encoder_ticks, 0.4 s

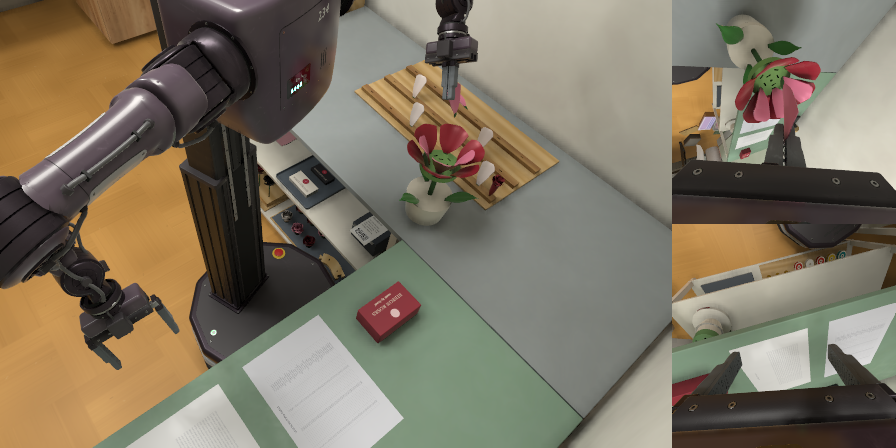R joints -42 102 -81 118 59 -10 105, 70 -449 899, 42 0 -91, 42 89 19, 110. L joints -10 136 -63 128 36 34 25, 309 345 1088, 40 -64 -66, 86 2 50, 2. Torso joints 856. Base. Camera 510 -612 1822, -25 54 -81, 85 52 8
1573,3211,1124,3395,2724,1931,3238,110,1935,3596,1326,3507,2452,2440,2330,2,856,0,0,2048

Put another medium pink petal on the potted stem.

1573,3211,1124,3395,2725,1931,3237,110,1948,3634,1567,3472,2210,2658,2271,0,856,0,0,2048
